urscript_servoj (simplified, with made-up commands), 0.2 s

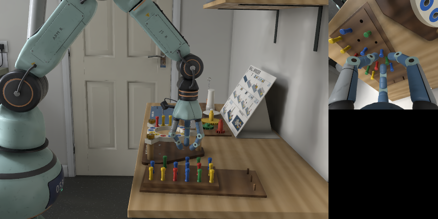R joints -5 22 107 -1 42 -18, 450 46 102, 0 1 -100, 92 40 0, 25, tips 0 -20 146, 18 10 146, -18 10 146. Torso joints 243. Base. Camera 350 -990 485, 2 97 -25, 100 -2 2
servoj([-0.0944, 0.3858, 1.8678, -0.0124, 0.7299, -0.3102])
rq_move(210)
set_thumb([0.000, -0.020, 0.146])
set_index([0.018, 0.010, 0.146])
set_middle([-0.018, 0.010, 0.146])
set_torso([0.243])
set_base([0.000, 0.000, 0.0000])

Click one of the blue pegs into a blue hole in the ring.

servoj([-0.0768, 0.4257, 1.8655, -0.0178, 0.6879, -0.3106])
set_index([0.018, 0.011, 0.147])
set_middle([-0.017, 0.010, 0.146])
